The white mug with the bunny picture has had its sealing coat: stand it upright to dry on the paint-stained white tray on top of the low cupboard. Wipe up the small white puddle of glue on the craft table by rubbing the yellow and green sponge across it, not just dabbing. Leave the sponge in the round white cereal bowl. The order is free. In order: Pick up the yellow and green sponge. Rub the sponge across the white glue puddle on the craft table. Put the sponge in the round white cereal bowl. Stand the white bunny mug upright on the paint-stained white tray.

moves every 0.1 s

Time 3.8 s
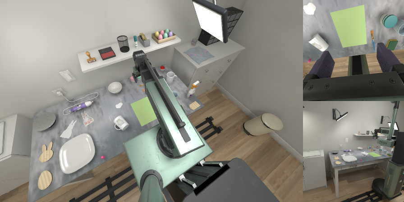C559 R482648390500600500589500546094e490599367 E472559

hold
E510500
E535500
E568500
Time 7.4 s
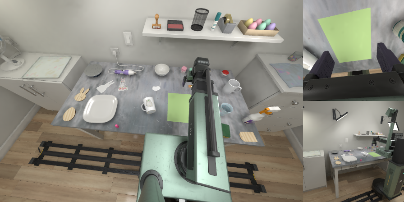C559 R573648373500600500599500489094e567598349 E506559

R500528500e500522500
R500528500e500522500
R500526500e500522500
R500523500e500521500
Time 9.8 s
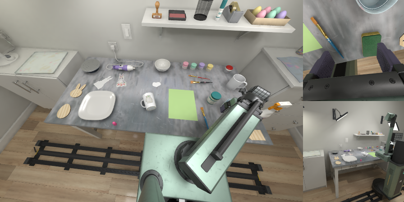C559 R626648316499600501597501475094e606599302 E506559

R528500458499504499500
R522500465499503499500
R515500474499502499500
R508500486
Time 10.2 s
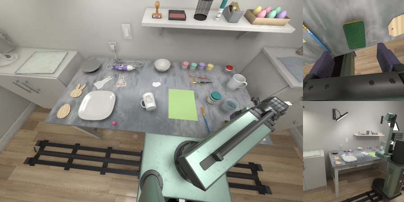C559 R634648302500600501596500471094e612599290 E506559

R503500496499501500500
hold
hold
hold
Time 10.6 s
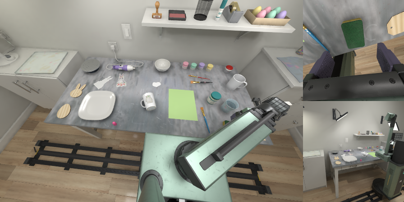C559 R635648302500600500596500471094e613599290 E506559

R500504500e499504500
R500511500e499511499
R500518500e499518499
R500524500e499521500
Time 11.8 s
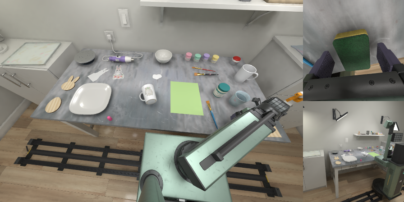C559 R635648302500600500596500471094e613598290 E506559

R500516500e500516500
hold
hold
hold
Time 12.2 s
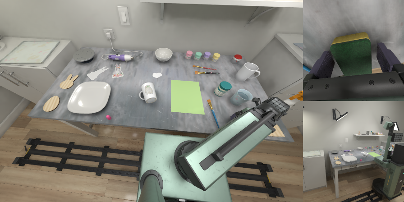C559 R635648302500600500596500471094e613599290 E506559

hold
R500500500500500500497
hold
hold
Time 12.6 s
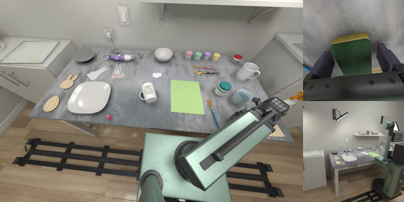C559 R635648302500600500596500471094e613599290 E506559

hold
R500500500500500500497
hold
R500500500500500500497
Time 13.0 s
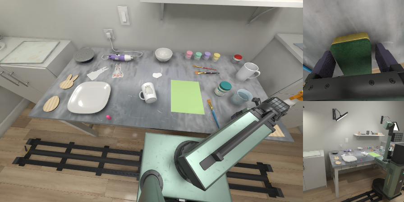C559 R635648302500600500596500471085e613599290 E506559

hold
R500500500500500500497
hold
R500500500500500500497
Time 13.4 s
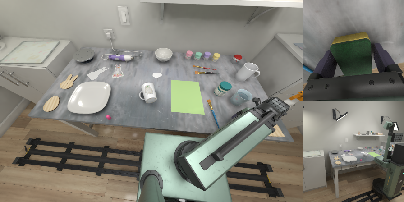C559 R635648302500600500596500471079e613599290 E506559

hold
R500500500500500500497
hold
R500500500500500500497
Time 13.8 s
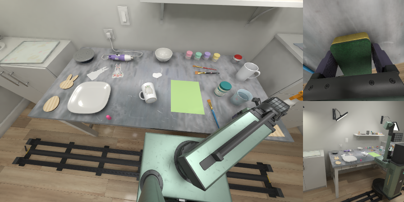C559 R635648302500600500596500471073e613599290 E506559

hold
R500500500500500500497
hold
R500500500500500500497
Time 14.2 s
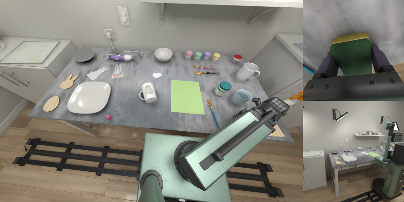C559 R635648302500600500596500471067e613599290 E506559

hold
R500500500500500500497
hold
R500500500500500500497
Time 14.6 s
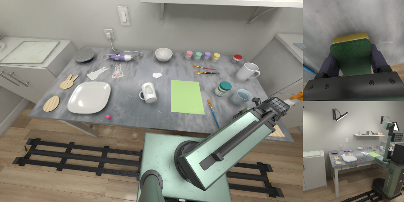C559 R635648302500600500596500471062e613599290 E506559

hold
R500500500500500500497
hold
R500500500500500500497
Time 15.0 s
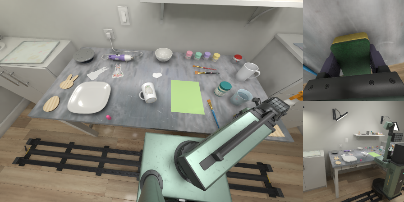C559 R635648302500600500596500471058e613599290 E506559

hold
R500500500500500500497
hold
R500500500500500500497
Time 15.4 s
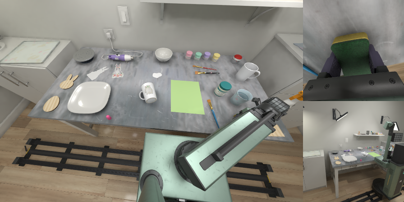C559 R635648302500600500596500471055e613599290 E506559

hold
hold
R500499500500500500497
R500493500e500493500
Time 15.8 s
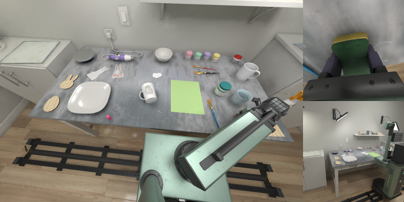C559 R635648302500600500596500471054e613600290 E506559

R500485500e500485500
R500478500500500500497e500480500
R500473500e500478500
R500471500e500478500
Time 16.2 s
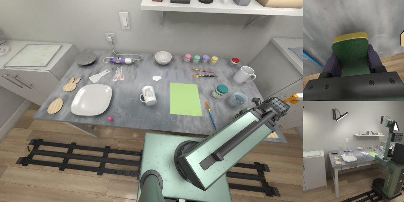C559 R635648302500600500596500471053e613601290 E506559

R500471500e500478500
R500472500e500478500
R500473500e500479500
R500478500e500479500
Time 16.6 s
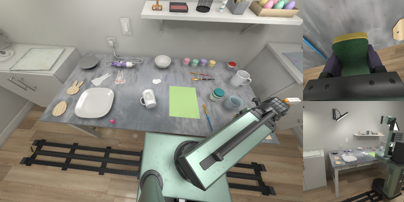C559 R635648302500600500596500471053e613601290 E506559

R500487500e500487500
R500497500
hold
hold
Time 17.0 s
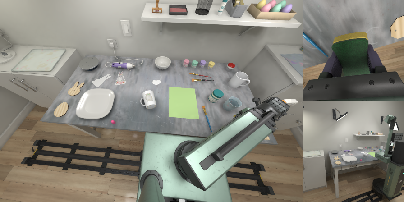C559 R635648302500600500596500471053e613599290 E506559

hold
B500501500
B500507500
B500517500
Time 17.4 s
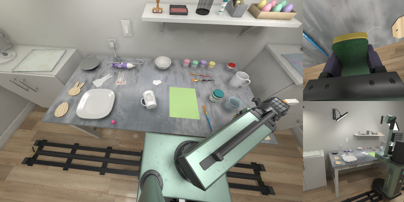C559 R635648302500600500596500471053e614599290 E506559

B500528500
B500537500
B500545500
B500551500
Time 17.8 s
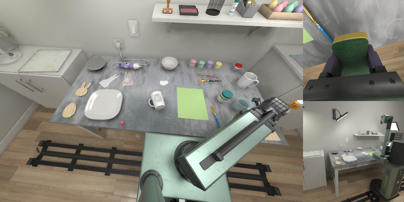C559 R635648302500600500596500471053e616599289 E506559

B500557499
B500562499
B499565500
B499567500
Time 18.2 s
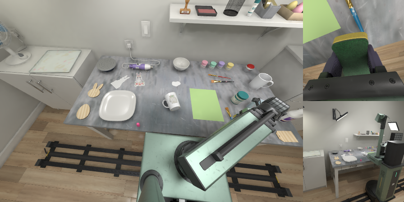C559 R635648302500600500596500471053e617599290 E506559

B500567500
B500565500
B500561500
B500558499
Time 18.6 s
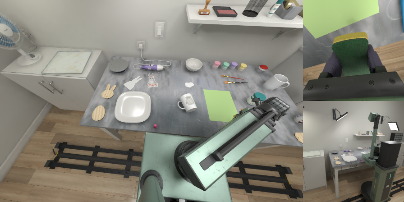C559 R635648302500600500596500471053e616599289 E506559

B500552499
B500545500
B499537500
B499528500
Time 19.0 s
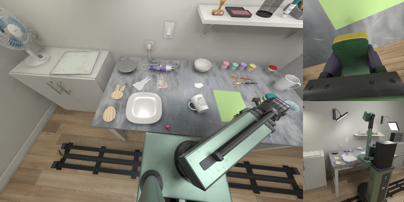C559 R635648302500600500596500471053e615599290 E506559

B501519500
B501509500
hold
hold
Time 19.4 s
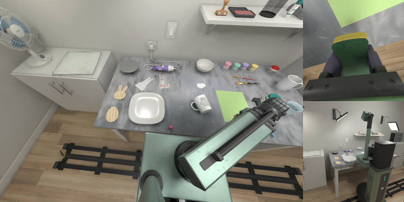C559 R635648302500600500596500471053e613599290 E506559

hold
hold
R496500515500505500500
R492500531500510500500
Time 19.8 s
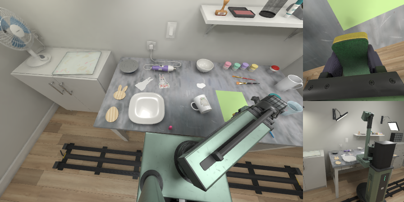C559 R634648306500600500594500466053e613599292 E506559

R489500541500513500500
R488500546500515500500
R487500550500516500500
R487500550501517500500
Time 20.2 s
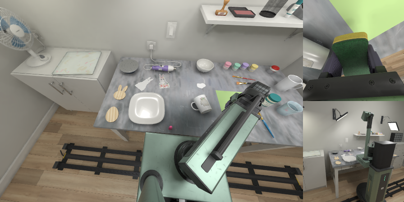C559 R628648327500600499584499445053e610599308 E506559

R487500549501518500500
R487500548501518500500
R487500547501518500500
R488500546501517500500
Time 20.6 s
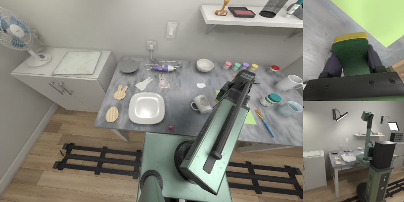C559 R623648348501600499566499424053e607599326 E506559

R489500545501517500500
R489500544501518501500
R488500543501518501500
R488500542500518500500
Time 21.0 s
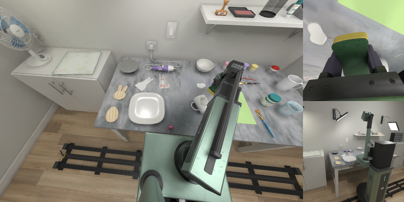C559 R618648367500600499543499410053e605599344 E506559

R489500541500518500500
R490500541501517500500
R490500540501517500500
R489500538501517500500
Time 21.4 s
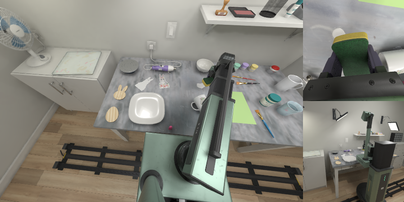C559 R614648384500600499517499402053e602599361 E506559

R492500531501514500500
R495500522500510500500
R497500511
hold
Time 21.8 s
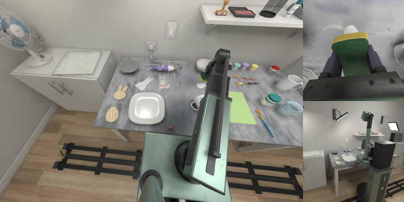C559 R612648392500600499505499400053e601599370 E506559

R500500500501500501500
hold
hold
hold
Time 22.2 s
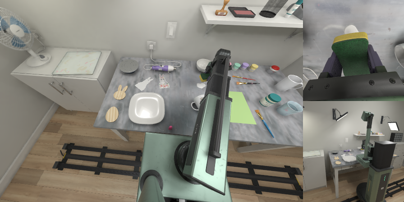C559 R612648393500600500505500400053e601599370 E506559

R500504500e499504500
R500512500e499512500
R500520500e499519500
R500526500e499522500
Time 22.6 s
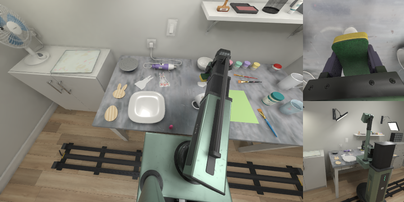C559 R612648393500600500505500400053e601598370 E506559

R500528500e499522500
R500528500e499522500
R500528500e499521500
R500527500e499521500
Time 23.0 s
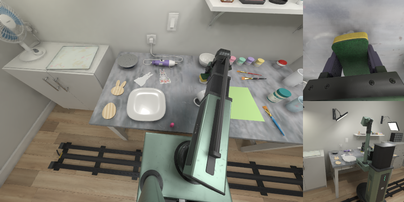C559 R612648393500600500505500400053e601598370 E506559

R500525500e499521500
R500520500e500520500
hold
hold
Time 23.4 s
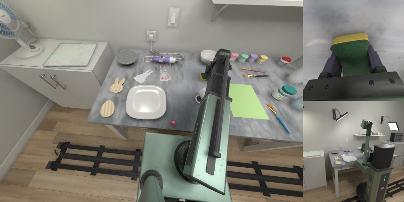C559 R612648393500600500505500400053e601599370 E506559

hold
hold
hold
R500501500
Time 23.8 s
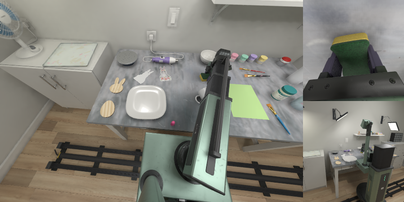C559 R612648393500600500505500400053e601599370 E506559

hold
R497500500
R491500501
R488500500
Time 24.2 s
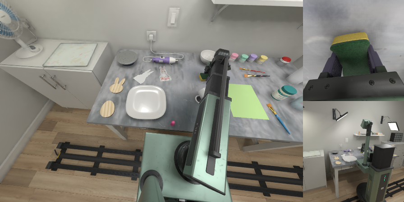C559 R609648393500600500505500400053e599599370 E506559

R488501499
R493501497
R499500496500500500500
R506500495
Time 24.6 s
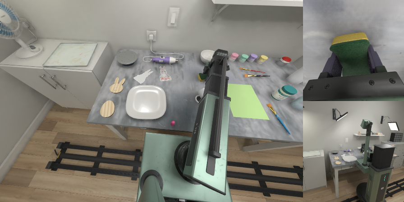C559 R608648392500600500505500400053e597599369 E506559

R512500494
R516500496
R518500498
R517500502
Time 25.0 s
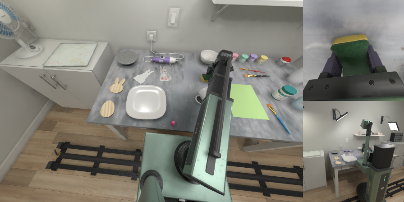C559 R614648390500600500505500400053e602599368 E506559

R513500507
R507501512
R500501516
R493500518
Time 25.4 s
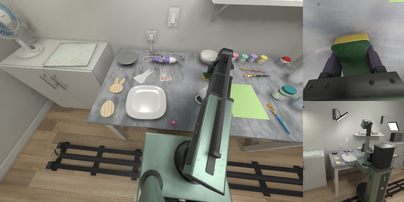C559 R616648395500600500505500400053e605599372 E506559

R487500517
R482500511
R481501504
R483500494
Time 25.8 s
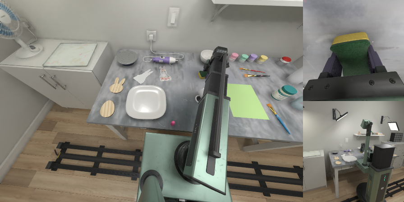C559 R609648399500600500505500400053e600599376 E506559

R486500485
R492500476
R499501471
R507500471
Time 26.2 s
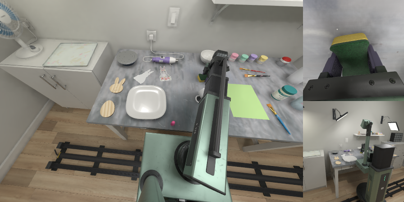C559 R607648388500600501505501400053e596599367 E506559

R514500474
R518500484
R519501496
R518501510
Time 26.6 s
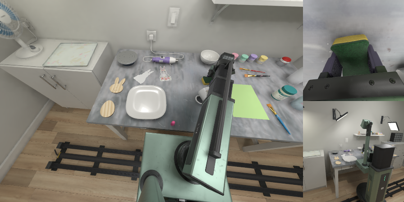C559 R614648384500600501505501400053e602599361 E506559

R515500522
R509500531
R501500535
R493501534
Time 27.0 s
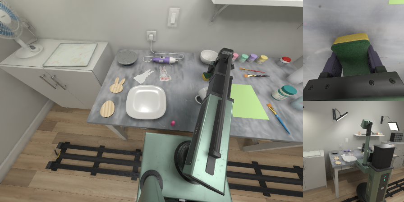C559 R617648396500600500505500400053e606599372 E506559

R487501529
R483500518
R481500506
R481500492
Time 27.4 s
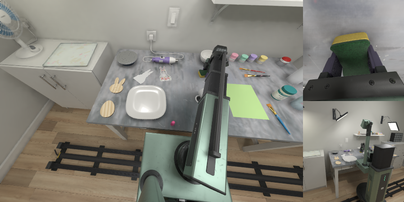C559 R609648402500600500505500400053e600599379 E506559

R484500480
R490500471
R497500466
R505500466
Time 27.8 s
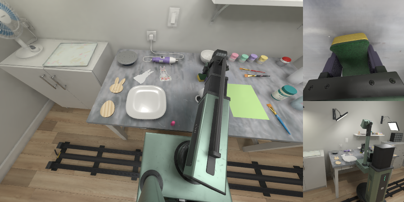C559 R607648389500600501505501400053e596599368 E506559

R512500470
R517500480
R520500492
R519500506
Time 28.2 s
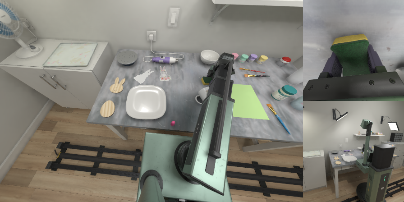C559 R614648383500600501505501400053e601599360 E506559

R516500518
R511501528
R504501534
R496500535
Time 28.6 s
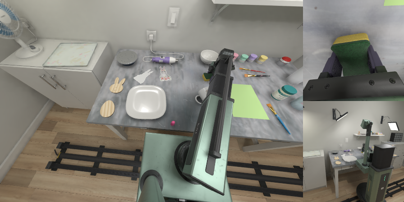C559 R617648395500600500505500400053e606599371 E506559

R490500532
R490500522
R494500510
hold
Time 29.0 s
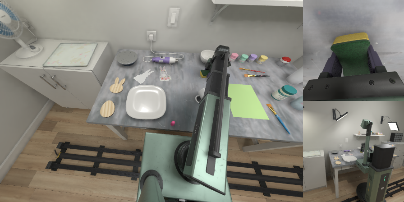C559 R614648402500600500505500400053e603599380 E506559

hold
hold
hold
hold
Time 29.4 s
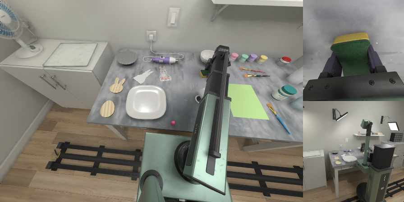C559 R614648402500600500505500400053e603599379 E506559

R500497501e500496501
R500489501e500489501
R499481501e500482501
R499474500e499478501
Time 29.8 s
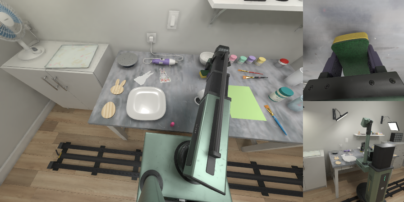C559 R614648402500600500505500400053e603601379 E506559

R500471500e500478500
R500471500e500478501
R500472500e500479501
R500472500e500479501
